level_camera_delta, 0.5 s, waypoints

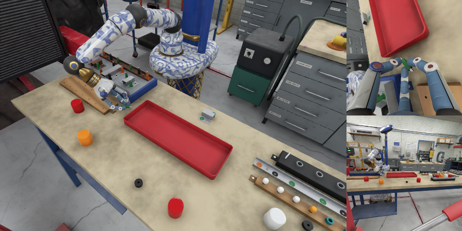R -186 607 660, 70 72 -5, -71 70 6, 14, tips 0 -15 147, 12 9 147, -12 8 147. Base. Camera 611, 3 71 70, 100 -5 0

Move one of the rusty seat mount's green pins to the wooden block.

R494492500506505524497t500500500i497500499m502500499 B500500500
